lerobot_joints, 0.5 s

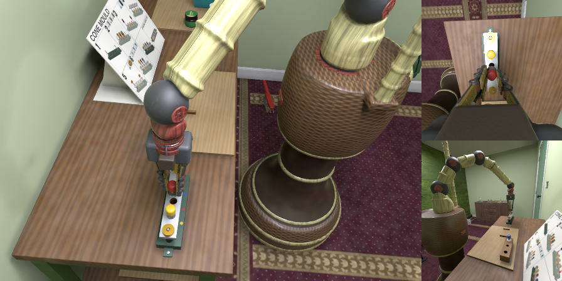R joints -41 35 27 69 0 48 -46, 554 457 148, 1 0 -100, 100 -5 1, 23. Torso joints 267. Base. Camera 487 881 835, -3 -64 -77, -100 -1 5
{"j1.pos": -41.1, "j2.pos": 35.0, "j3.pos": 27.1, "j4.pos": 68.7, "j5.pos": -0.1, "j6.pos": 48.3, "j7.pos": -45.9, "grip.pos": 18, "t1.pos": 267.3, "forward.pos": 0.0, "left.pos": 0.0, "turn_left.pos": 0.0}

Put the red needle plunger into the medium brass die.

{"j1.pos": -41.0, "j2.pos": 37.2, "j3.pos": 28.0, "j4.pos": 68.0, "j5.pos": -0.1, "j6.pos": 46.0, "j7.pos": -45.9, "grip.pos": 11, "t1.pos": 267.3, "forward.pos": 0.0, "left.pos": 0.0, "turn_left.pos": 0.0}
